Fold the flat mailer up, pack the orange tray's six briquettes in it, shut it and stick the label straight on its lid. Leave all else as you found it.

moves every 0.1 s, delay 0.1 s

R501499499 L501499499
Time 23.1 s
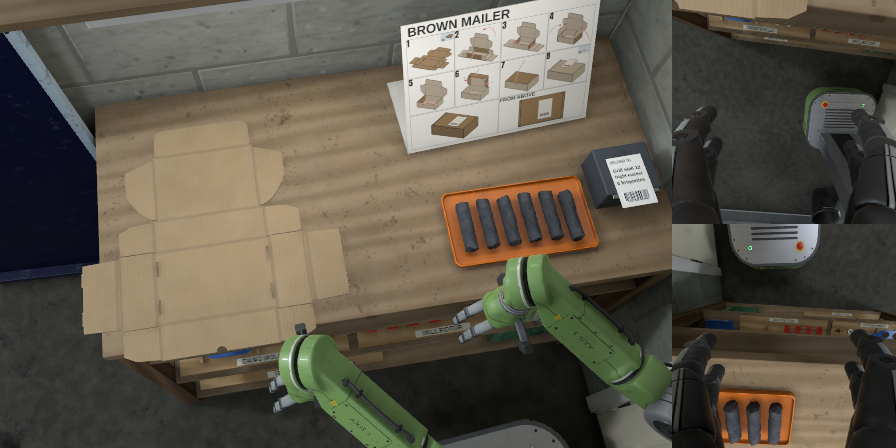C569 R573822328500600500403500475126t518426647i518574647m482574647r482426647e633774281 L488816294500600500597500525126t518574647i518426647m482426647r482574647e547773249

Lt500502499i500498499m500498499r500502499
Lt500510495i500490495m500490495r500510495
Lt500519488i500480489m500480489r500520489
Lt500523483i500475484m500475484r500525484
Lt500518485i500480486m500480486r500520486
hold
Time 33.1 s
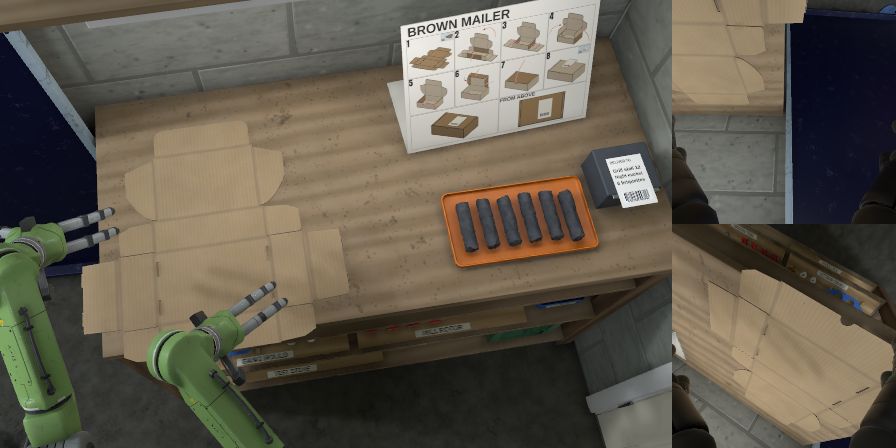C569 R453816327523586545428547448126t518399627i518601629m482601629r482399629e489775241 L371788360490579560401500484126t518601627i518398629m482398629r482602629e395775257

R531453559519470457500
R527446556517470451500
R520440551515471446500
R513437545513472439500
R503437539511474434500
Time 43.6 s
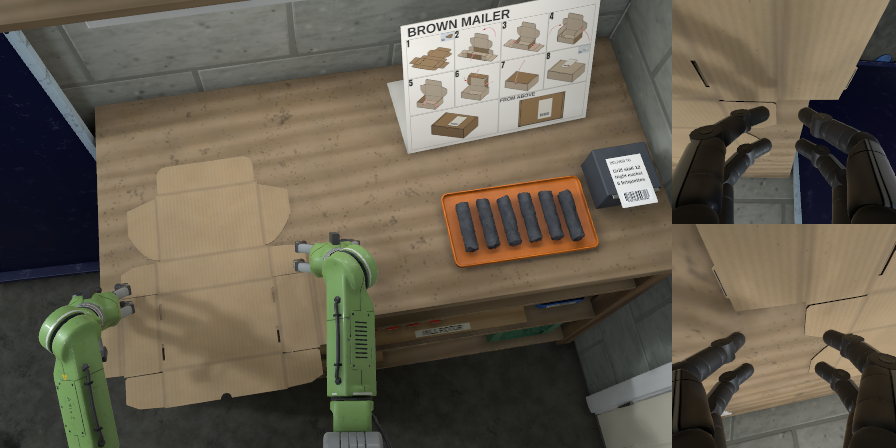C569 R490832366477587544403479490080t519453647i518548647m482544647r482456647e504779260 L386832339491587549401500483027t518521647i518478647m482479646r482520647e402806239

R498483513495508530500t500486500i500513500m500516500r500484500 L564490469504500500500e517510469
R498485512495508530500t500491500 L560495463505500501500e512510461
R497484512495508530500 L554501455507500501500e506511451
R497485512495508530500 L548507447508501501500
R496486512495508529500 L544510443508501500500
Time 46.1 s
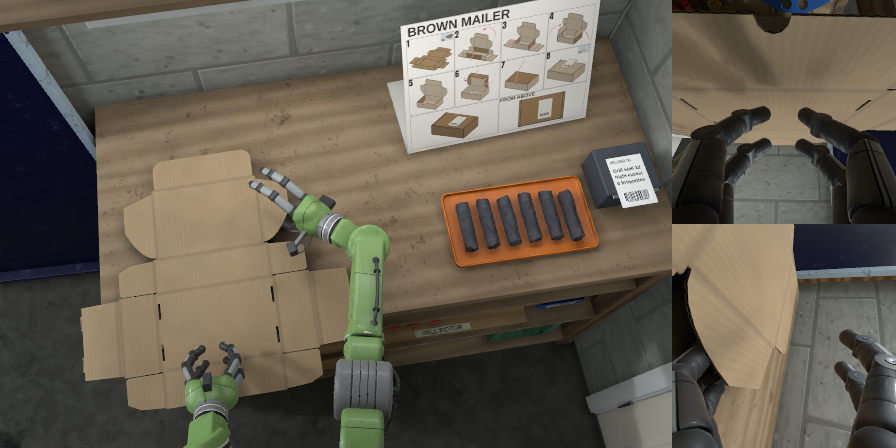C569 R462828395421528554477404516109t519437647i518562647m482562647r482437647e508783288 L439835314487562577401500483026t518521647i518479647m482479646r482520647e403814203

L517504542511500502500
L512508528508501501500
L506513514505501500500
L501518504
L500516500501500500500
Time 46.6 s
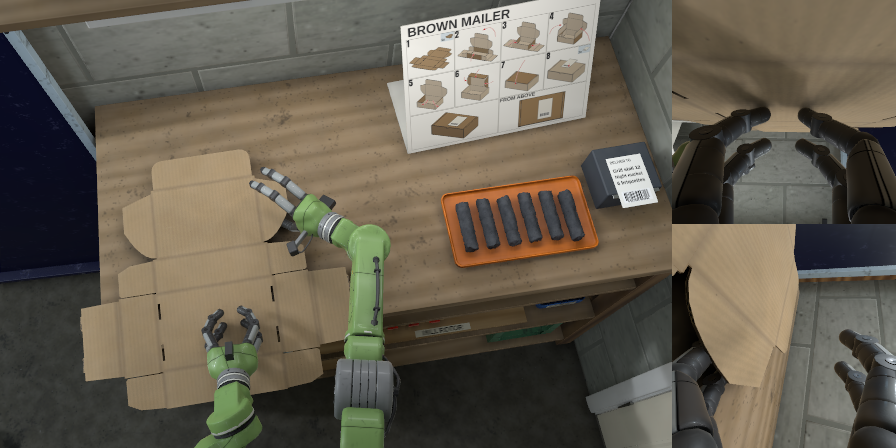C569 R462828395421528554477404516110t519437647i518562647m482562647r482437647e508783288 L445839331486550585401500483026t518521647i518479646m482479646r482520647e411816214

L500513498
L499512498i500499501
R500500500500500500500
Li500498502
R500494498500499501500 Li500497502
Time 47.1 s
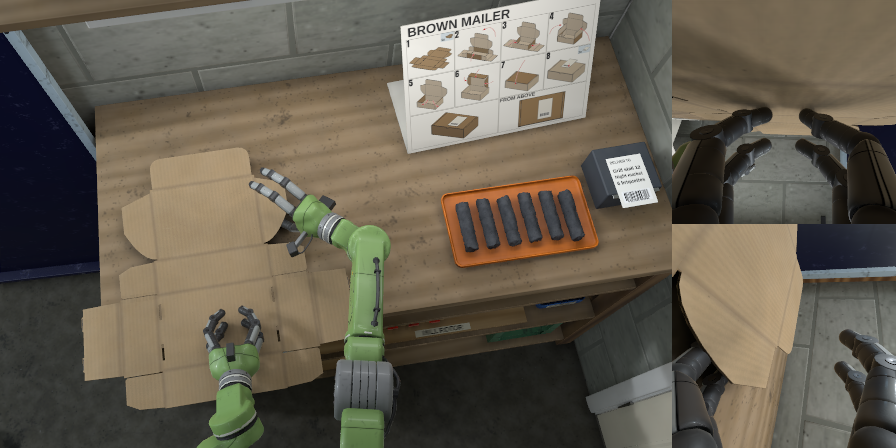C569 R462828395421527555477404515110t518436646i518562647m482562647r482437647e508783289 L445839331485549586401501483025t518522647i518481645m482479646r482520647e411816214

R501482496501496503500 Lt502498500
R503470494500494506500t500502501 Li500496502
R506461491496492510500
R508460486491490513500e511491504 Li500495503e499500499
R510463483486489514500t500504501e513488507
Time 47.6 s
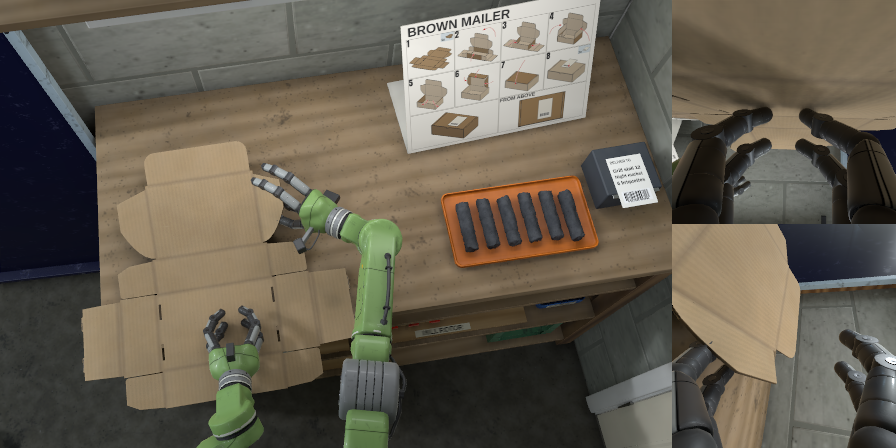C569 R465814390413519545488402518112t518435647i518562647m482562647r482437647e512781289 L445839331486549586401501483025t518522647i518481646m482479646r482520647e411816214

R509468478483486512500 Lt502497500
R507473474482483510500t500505501 Li500494503
R502480468485481505500 Lt503497499i500493503
R497486463491478501500t501506500
R490497462496477497500 Lt503497499i500492503
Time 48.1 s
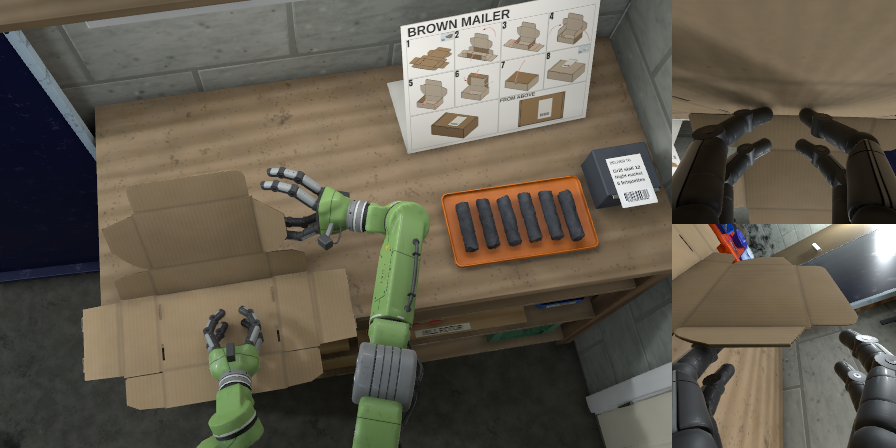C569 R467802375402515514491408539109t517438647i518562647m482562647r482437647e516772293 L445839331486549586401500484025t518522647i518481646m482479646r482520647e411815214

R483507466498479493500 Lt503496499
R477517472499483491500
R476521477502486490500t501498500 Li500491502
R477522481505489490500t501496500
R479522483507492489500t501495500 Lt502496498i500491502
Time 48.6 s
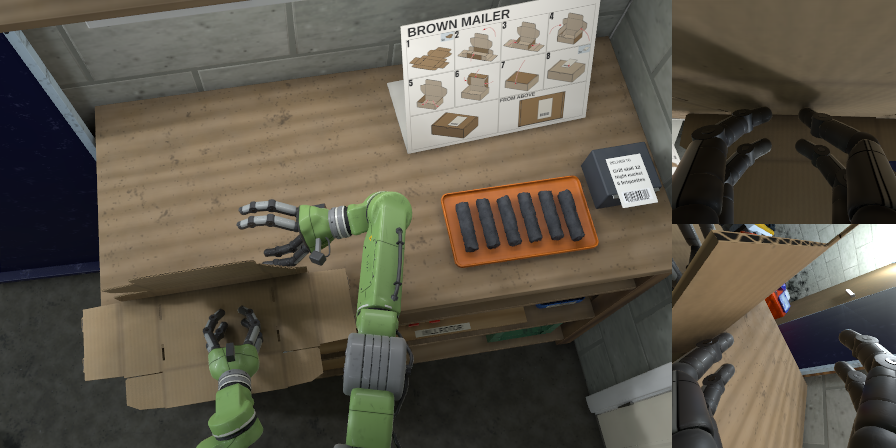C569 R459808362405528488469411533104t518442647i518562647m482562647r482437647e512769296 L445839331486548586401500484025t518521647i518480647m482479646r482520647e411815214

R480521484510494490500t501494500
R482519485513494490500 L499512498
R485516484514493491500t500495499
R487511482514493492500t500495499
R490509479513493494500t500494499 Lt502498500
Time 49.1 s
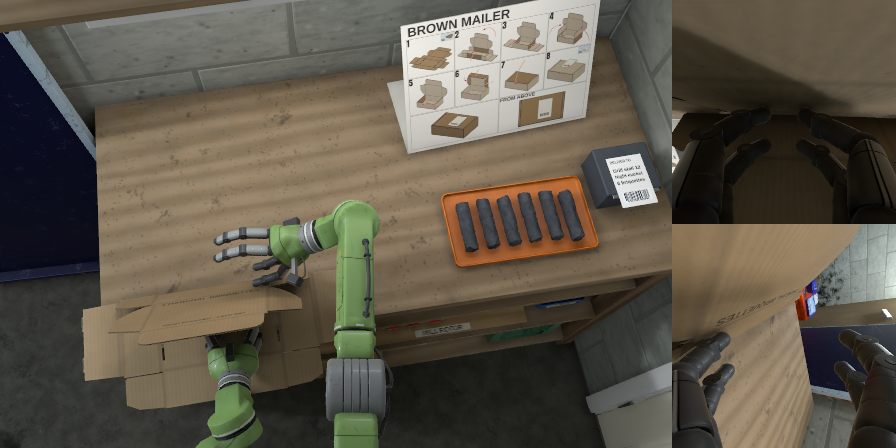C569 R450818354413548485451413509107t519439647i518562647m482562647r482437647e505777288 L445839331486549586401500484025t518520646i518479646m482479646r482520647e411815214

R494509478513493497500t500495499
R497508483509495500500 Li500491503
R498507490t501496499
hold
R498506496
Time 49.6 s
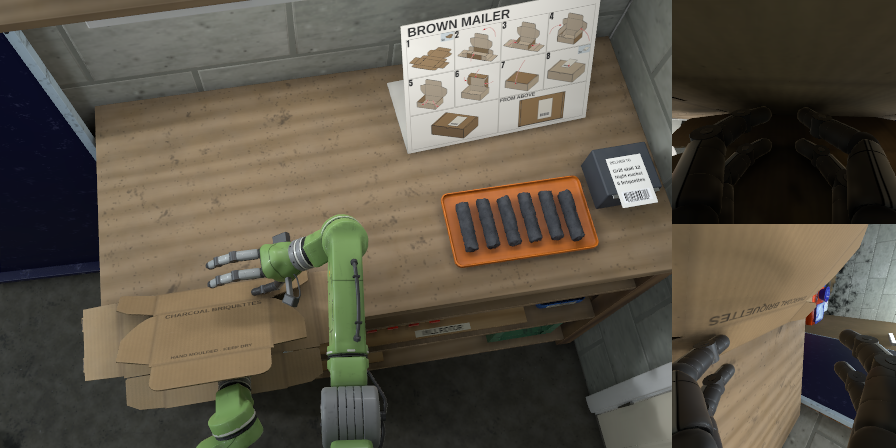C569 R448820347417554487447416489108t516438647i518562647m482562647r482437647e503783278 L445839331485549586401500483025t518520646i518479646m482479646r482520647e411815214

Rt503494499 Lt503498500
Rt504494499
Lt503499500
R498506496
Rt505493499e500522499 Le499505499
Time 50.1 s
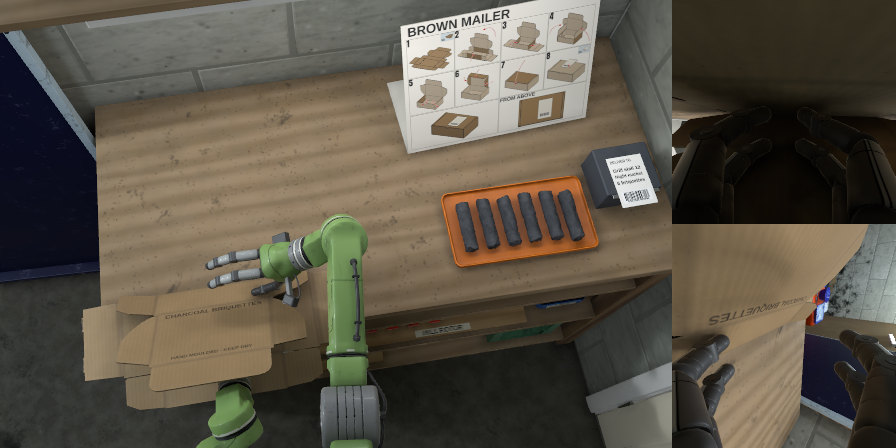C569 R448820347417555487447416489108t517438647i518562647m482562647r482437647e503783278 L445839331485549586401500483025t519520646i518479646m482479646r482520647e411815214

hold
R498507496t506493499
Lt502500500i500491503
hold
Rt505493498
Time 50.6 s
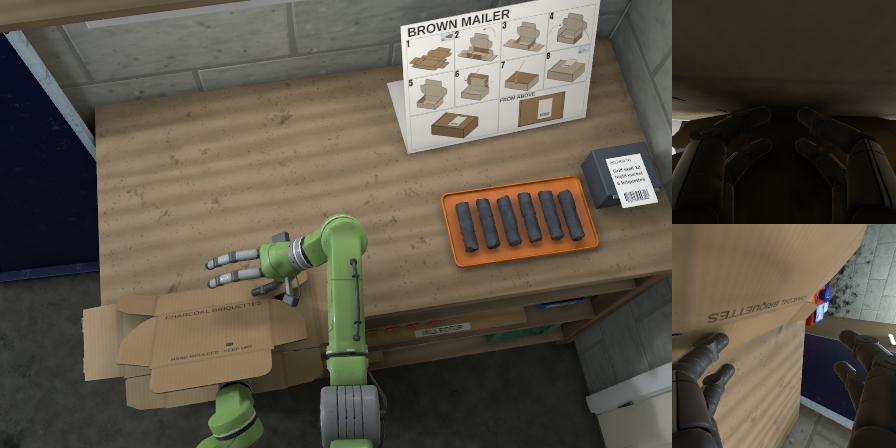C569 R448820347417555487447416488109t518438647i518562647m482562647r482437647e503783278 L445839331485549586401500483025t519521646i518479647m482479646r482520647e411816214

hold
R498503501 Li500490503
R498497512494502501500
R503492524
R511491533498501501500t502493499
R524493533501501500500t500496500 Lt502500501
R537496528502503498500t499499500
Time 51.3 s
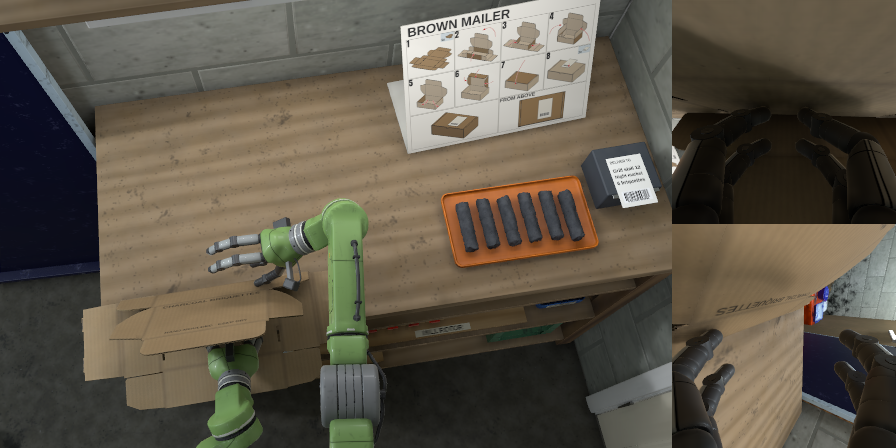C569 R449818355417554485447416492114t523432645i518562647m482562647r482437647e503776288 L445839331486548586401500484025t519520646i518479647m482479646r482520647e411817214

R549498521501505496500t498502501 Lt502501501
R556500516501506494500t497505501 Li500490502
R559500513501506492500t498506501
R559501511501507492500t498504501
R553501510500506493500
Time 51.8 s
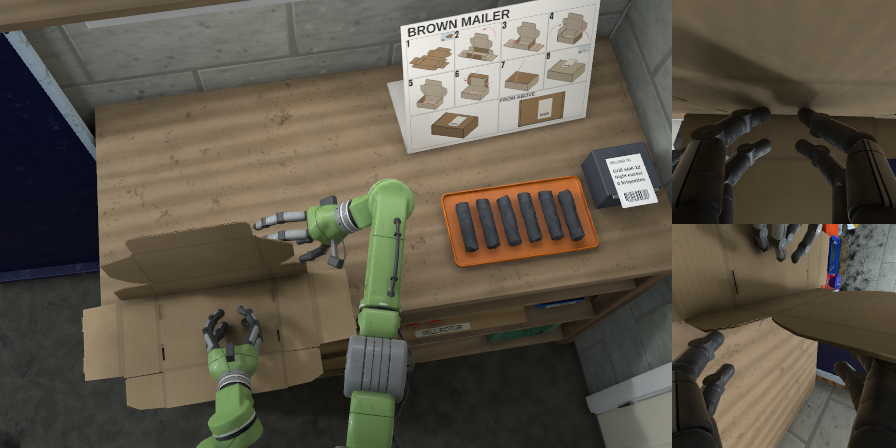C569 R474817366420560492440420494112t520435646i518562647m482562647r482437647e514769295 L445839331485549586401500483025t519520647i518479647m482479646r482520647e411816214

R543501508500505494500 Lt502502500
R527500506500503495500t499500500
R512500502 Li500490502
hold
R499500500
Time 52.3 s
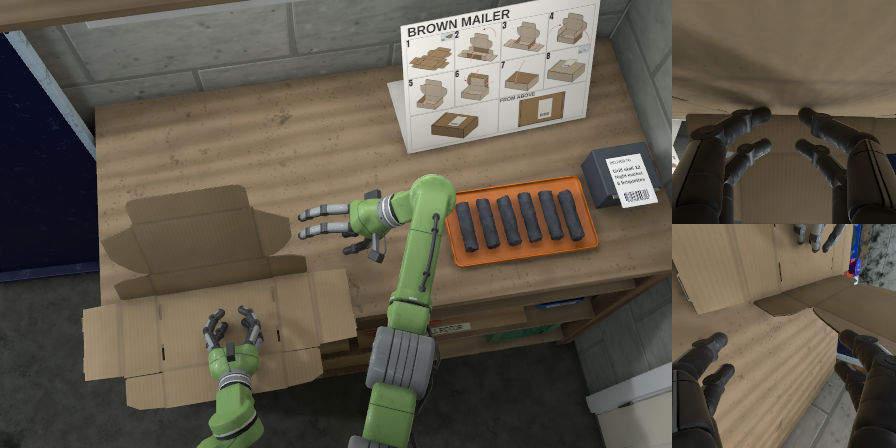C569 R493818370426567498433426498110t518437647i518562647m482562647r482437647e522765297 L445839331485549586401500483025t519521646i518480647m482479646r482520647e411816214

hold
hold
R499500500 Lt501502501
R500500494500502498500t500506500i500495500m500495500r500504500 L499506498t501508501i500483501m500494500r500506500
R502499484500505494500t500511500i500489500m500490500r500510500 L499496498t501516501i500475501m500488500r500512500
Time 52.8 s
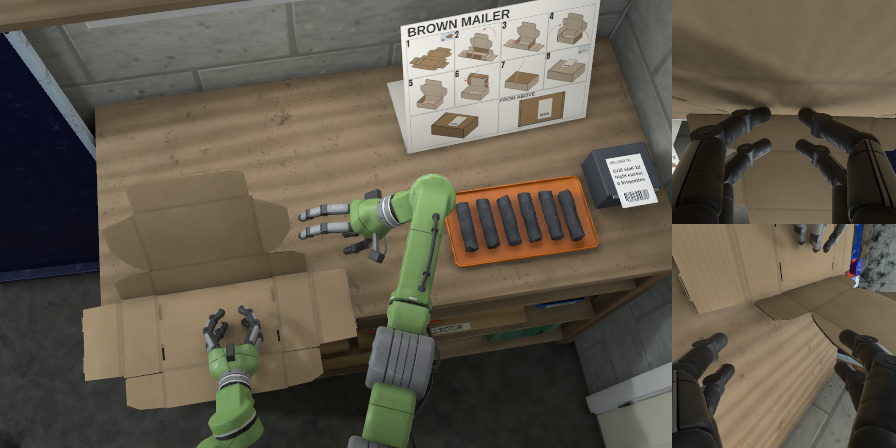C569 R492818370426567498433426498110t518437647i518562647m482562647r482437647e522765297 L445839331485549586401500483025t519521646i518479647m482479646r482520647e411816214

R503498471499509490500t500511500i500488500m500489500r500511500 L496491498496500499500t501524500i500468499m500483500r500517500
R502496462499512487500t500508500i500488500m500489500r500511500 L491489499492500499500t501526499i500473497m500481500r500519500
R501495457498513486500t500505500i500488500m500489500r500511500 L488492499489500498500t499517499i500488499m500481500r500519500
R494497456496518486500t500504500i500488500m500489500r500511500e481523448 L483494500482499497500t499508500i500497500m500485500r500515500e502497507
R484500457494525486500t500505500i500488500m500488500r500511500e477523446 L476495501473499495500i500503501e505497513
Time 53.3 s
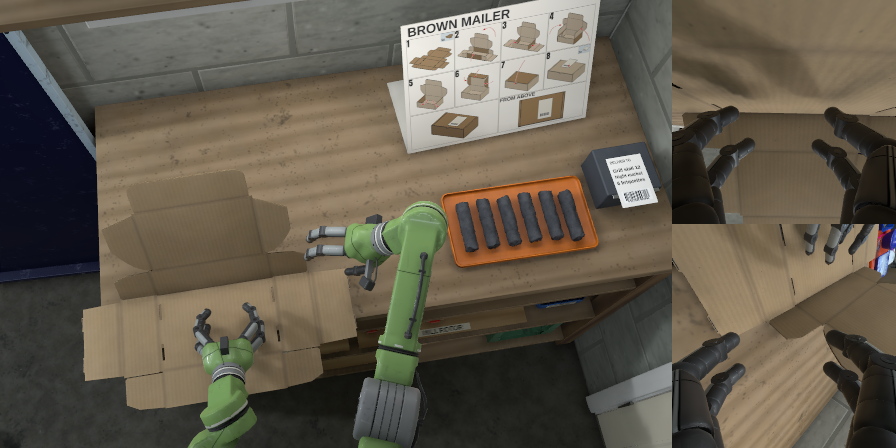C569 R494817356440579509422439511082t518450647i518547647m482548647r482451647e516777275 L442836331486558581401500483087t520549646i518446646m482458647r482541647e412815216

R473503459492531487500t500507500i500488500m500488500r500511500 L473494504467500494500
R466503462492535487500t500508500i500488500m500488500r500512500e475514450 L473494507464500495500e508489535
R463507459495535490500t500509500i500489500m500488500r500512500 L475496510464500495500
R464510452499534495500t500510500i500495500m500495500r500506500e487523441 L478500514465500495500
R468514445506529502500t500512500i500496500m500495500r500506500e499528428 L483502514470500496500e499460560
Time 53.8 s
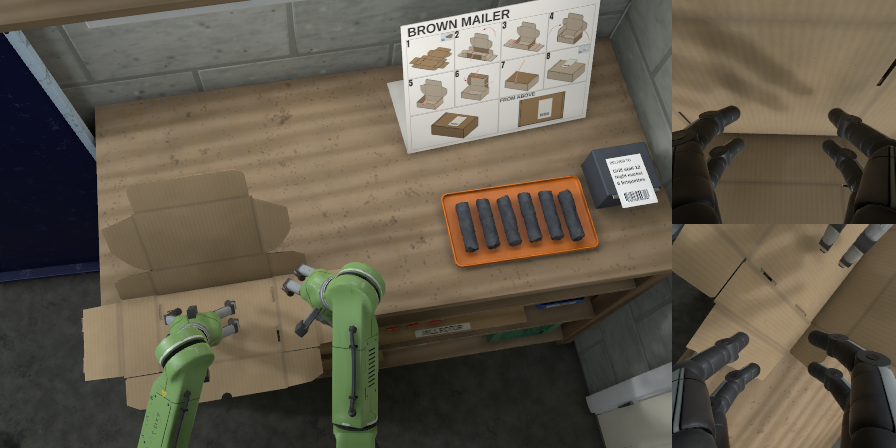C569 R482819336469592526430460559055t518460647i518530647m482531647r482468647e504786247 L430836332494591541401501483086t519551647i518449647m482450647r482550647e415808238

R471517440512524507500t500508500i500499500m500499500r500502500e512527414 L488507509478500497500e497467542
R474518436516520509500t500511497i500481494m500480494r500520494e528519408 L493510504487500498500e498482519
R474519434518519510500t500504500i500499500m500498500r500502500 L497515500494500499500
R476518439519518510500t500509498i500490497m500489497r500511497 L500517499
R479518449518515509500t500499501i500508502m500508502r500492502 L500517500
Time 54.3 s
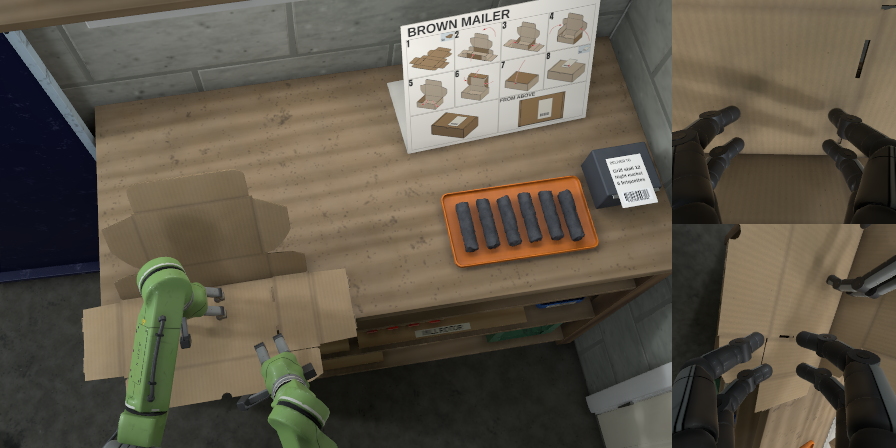C569 R468827307478581555465441573027t518475646i518518644m482518644r482482644e514797205 L425840336499600507401500483086t519551647i518449647m482450647r482550647e415795257

R482524463518512508500 L500514500500499500500
R483533479521510507500i500507502
R484537492523507506500 L499514500t500499500
R486533498521505505500
R490523499515503504500 Lt500497501i500499502
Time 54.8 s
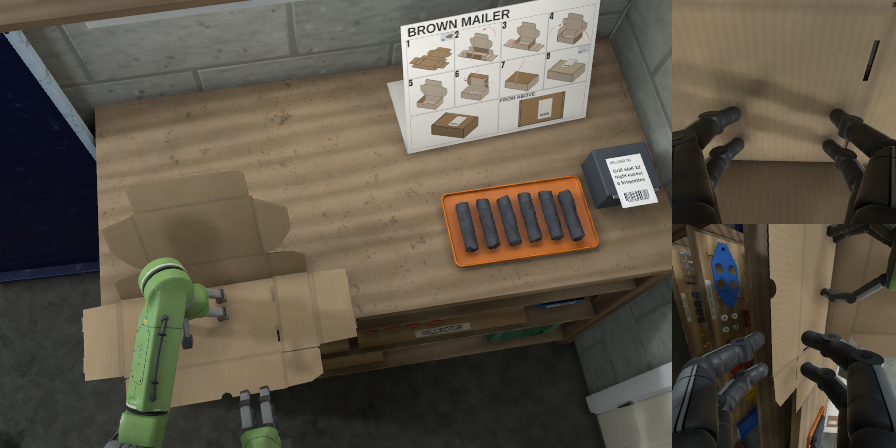C569 R459840290484549585490413548036t518474646i518525646m482525646r482474646e540801213 L425842336500600507401501484086t519552646i518450645m482450647r482550647e414795257

R494512500
Li500499502
R500501502500500500500 Li500499502
Lt499497501
hold
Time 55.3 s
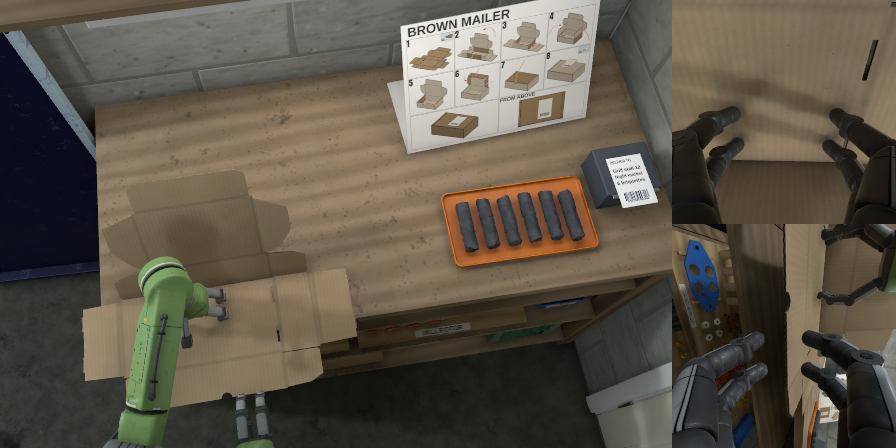C569 R457844290484540590493408540036t518474646i518526646m482526646r482474646e539803215 L425842336500600506401501484086t519552646i518450646m482450647r482550647e414795258

R498500507t500497500i500503500m500503500r500497500 L499514499t499496501
R497500517 Li500499503
R495499524i500503500
R495496527498500500500 Lt499496501
R496489524496500499500m500501500 Li500498502
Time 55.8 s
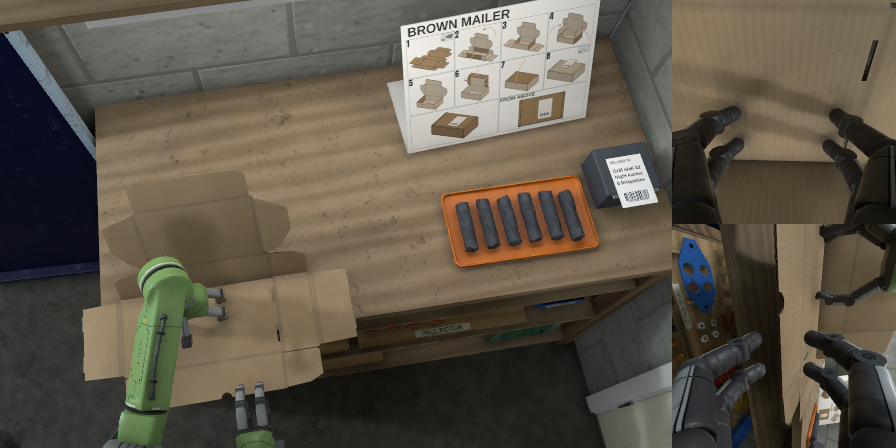C569 R456844295485540590493408539041t518471647i518528647m482528646r482472646e536804212 L425842336500600507401501483086t518552647i518450647m482450647r482550647e414795258

R498481518492500499500 Lt499496500i500498501
R498474513488500498500e485498496 Lt499496500
R498472514485500498500e478500500
R496472518487500498500t500502500
R495473521491500499500t500505499i500496499m500496499r500506499
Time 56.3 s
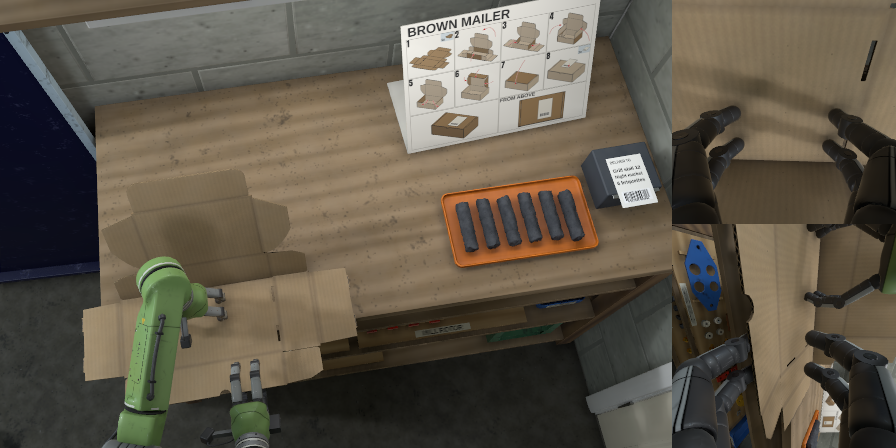C569 R455835303486554583491416553045t518467647i518529647m482529646r482467647e527804209 L425842336500600507401502483085t518551647i518449647m482450647r482550647e414795258

R494477525498500500500t500511497i500488497m500488497r500515497 Lt500496501i500499501
R494483528504500501500t500518495i500479494m500480494r500524493
R494491530509500502500t500519494i500479493m500479493r500527492
R494498531511500502500t500509498i500492498m500492498r500514496 Li500499501
R495506529511500502500t500499501i500503502m500503502r500504500 Lt499496500i500499500
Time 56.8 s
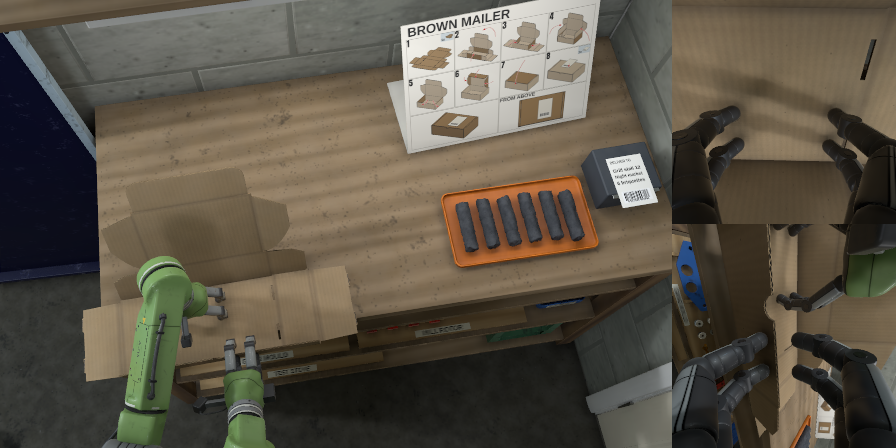C569 R453826315486555582491417555015t518481643i518512642m482512641r482480644e517805213 L425842336500600507402501483085t519550647i518449647m482450647r482550647e414795258

R495513525510500502500t500487504i500520506m500520506r500484505
R497514519507500501500t500486504i500519505m500519505
R499510511504500500500t500484504r500488503 Li500500501
Rt500487503r500493501 Li500501501
Rt500488503r500494501 Lt499497501
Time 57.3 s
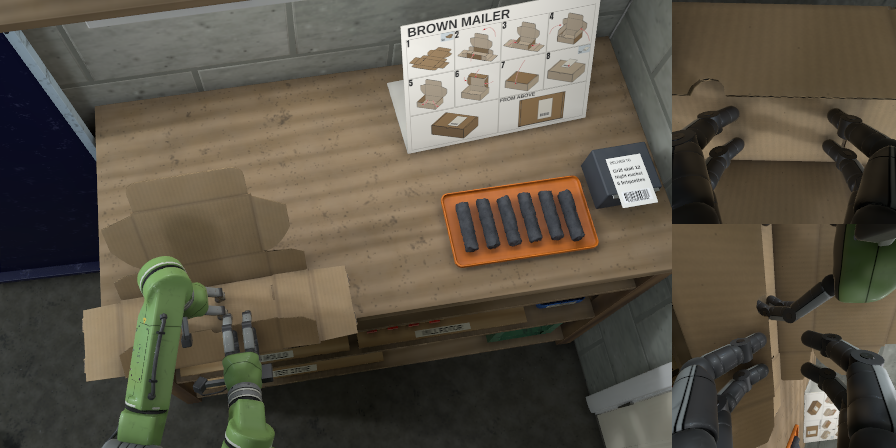C569 R451828326484542589493409542035t518475645i518526646m482527646r482475646e514809215 L425842336499600507402501482086t518550646i518448646m482450647r482550647e414795258

Rt500488503r500494501
R500507502t500487503r500494501 Lt500497501
Lt500497501
Rt501487503r500495501 Li500502502
hold
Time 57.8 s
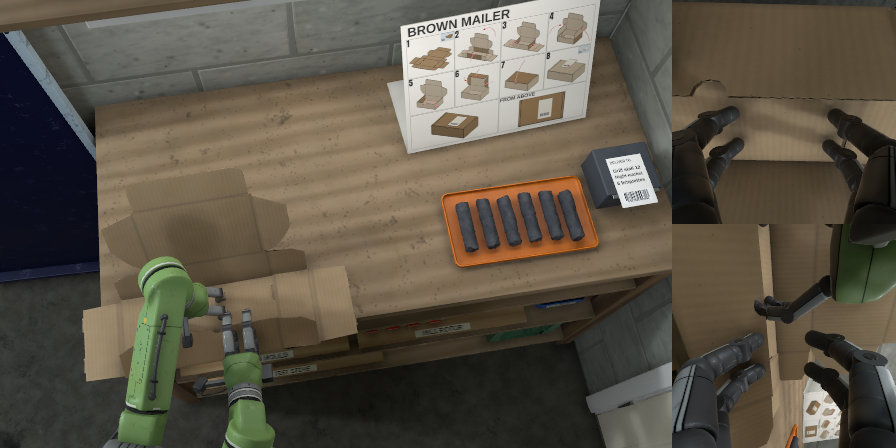C569 R451828326484542589493409541039t518473646i518528646m482529646r482472646e514809215 L425842336499600507402500482086t518550647i518449646m482450647r482550647e414795258

Rt501486502r500495501
hold
R501505499497500499500t500481501i500505500m500504500r500491501
R503500492494500498500t500473500i500510500m500510500r500484500
R505494485491499498500t500467498i500515500m500515500r500477499
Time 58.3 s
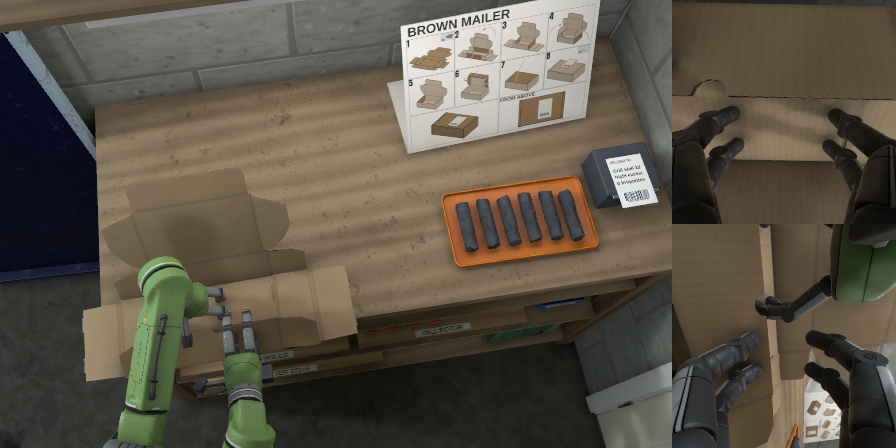C569 R451827325484544588493410543047t519468647i518530646m482530646r482467647e514809215 L425842336500600507402501482085t518550647i518449647m482450647r482550647e414795258

R506489480488499498500t500467496i500518500m500518500r500481499
R506485478485499498500t500474495i500519500m500519500r500484499
R506482477483499497500t500493500i500519500m500519500r500484499
R507480480482500497500t500499503i500519500m500519500r500485500 Lt499497500i500502501
R508480486481500498500t500499504i500519500m500519500r500485501
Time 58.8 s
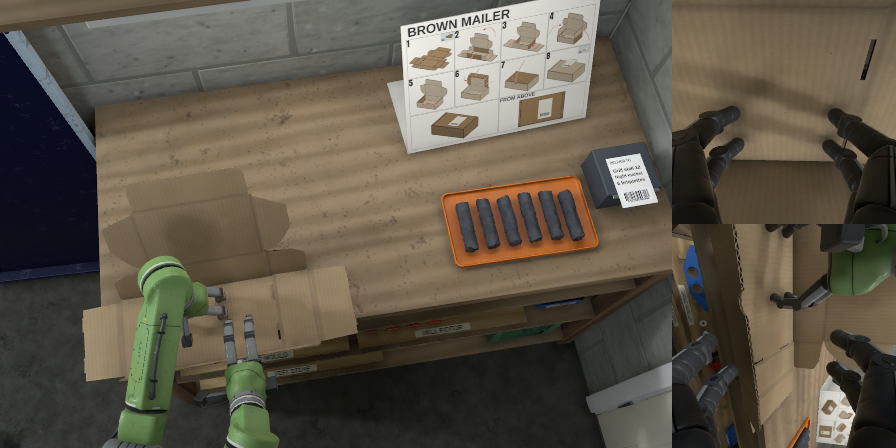C569 R454821313484563576489423562111t519429644i518556647m482556647r482440646e515804213 L425842336500600507402501483085t519550647i518449647m482450647r482550647e414795258

R510482496482499499500t500492500i500519497m500519497r500485498
R513487509483498499500t500487496i500518494m500518494r500485495
R516492520484498500500t500483491i500518491m500518491r500483491
R519494529485499501500t500482487i500519488m500519488r500481488 Li500503502
R521495534485499501500t500481485i500520487m500520487r500480487
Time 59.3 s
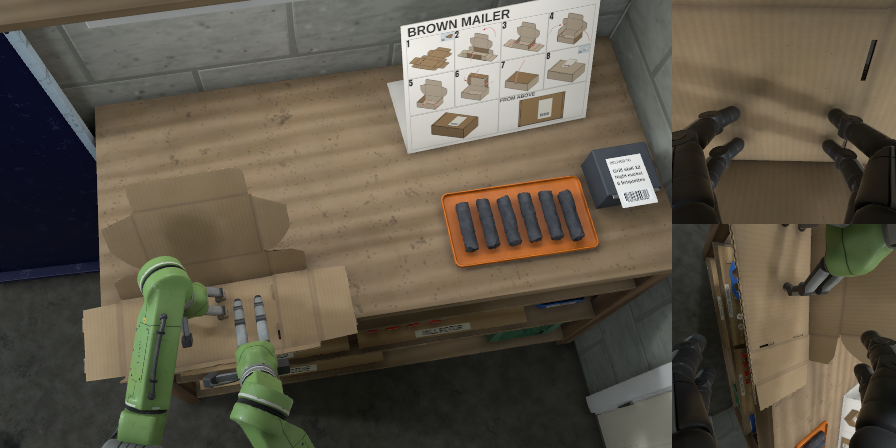C569 R461814316484583554487444582126t519414640i518584641m482584641r482416641e507797221 L425842336500600507402501482086t518551646i518449646m482450647r482550647e414795258

R522495537485498501500i500515490m500515490r500485490
R524496538485498502500
R525498538486499503500r500496497e495483551
R527500534487499507500i500501499e503487548
R530503527489499512500
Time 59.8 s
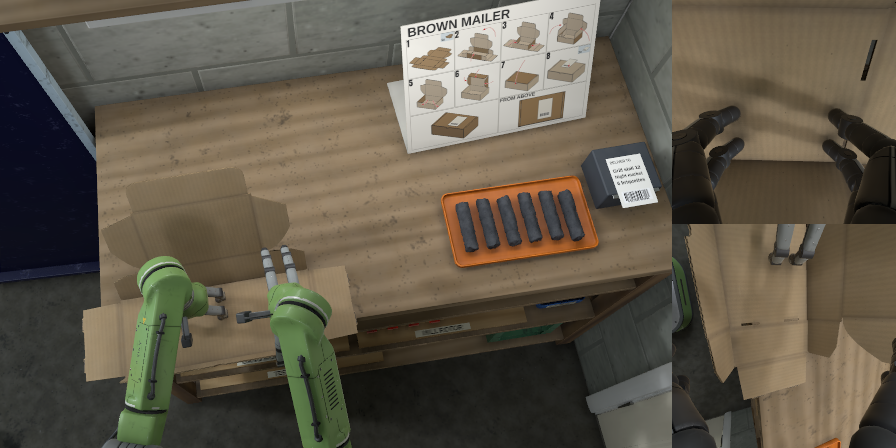C569 R473812334479593530486466593126t519399627i518602629m482602629r482398629e500788245 L425842336500600507402501482085t518551646i518449647m482450647r482550647e414795258

R534506519491499517500
R536509513492500520500 Lt499497501
R536510510493500523500
R535512509494501524500
R531515506494501524500
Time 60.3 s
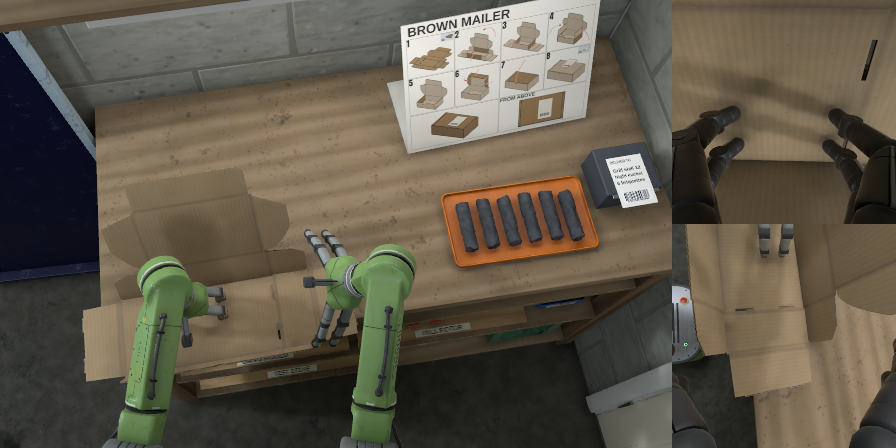C569 R492816342444582514495479598126t519398627i518602629m482602629r482398629e512783260 L425842336500600507402501482085t518551647i518450647m482450647r482550647e414795258

R524519502494502523500 Lt499496501
R515524499492503521500
R507530496491503520500
R502534493492503519500 Li500502501
R497535492493503517500 Lt499495501
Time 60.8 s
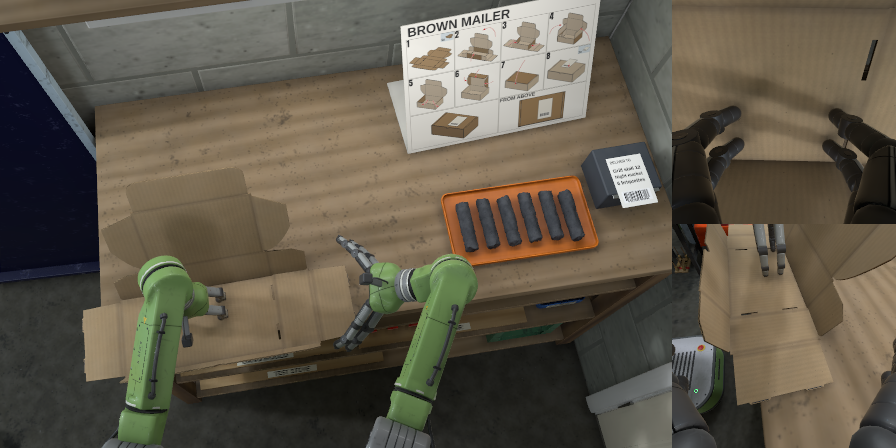C569 R499828340418556507504493600126t519398627i518602629m482602629r482398629e521786265 L425842336500600507402501482085t518551647i518450647m482450647r482550647e414795258

R493530492494504512500
R489524493496503506500
R484517492499503502500
R475510489
R473505491
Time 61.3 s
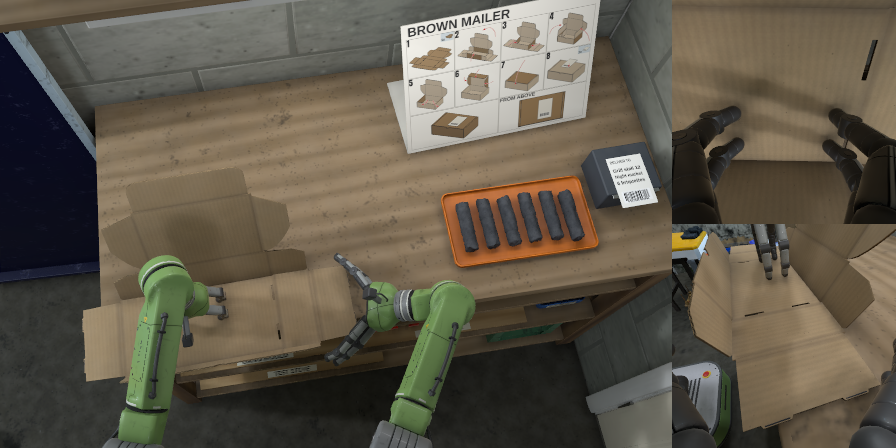C569 R493839337412547508509499600126t519398627i518602629m482602629r482398629e521791263 L425842336500600506402501482085t518551647i518450646m482450647r482550647e414795258

R478502502 Lt499494500
R485500517
R488500531
R489500535499499500500 Lt500495500
R490501529500497500500
